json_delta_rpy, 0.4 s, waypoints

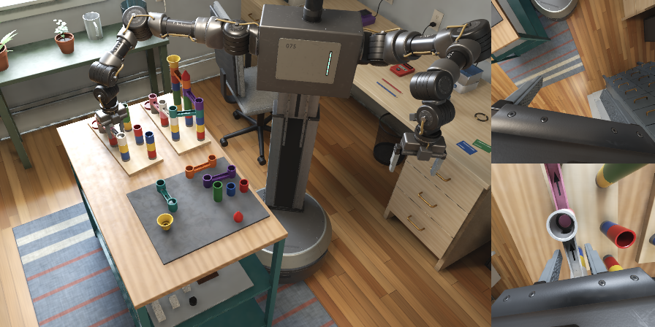R 196 -735 127, 1 1 -100, -69 72 0, 44. L 539 329 420, 1 0 -100, 0 100 0, 110. Base. Camera 1524 -93 1368, -70 -6 -71, -11 99 3

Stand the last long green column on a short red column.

{"right": {"position": {"x": 10.9, "y": 3.1, "z": 41.5}, "rotation": {"roll": -0.3, "pitch": 0.4, "yaw": 0.0}, "grip": 0.45}, "left": {"position": {"x": 0.1, "y": -0.2, "z": -0.2}, "rotation": {"roll": 0.1, "pitch": 0.0, "yaw": 0.0}}, "base": {"forward": 0.2, "left": 0.0, "turn_left": 0.0}}
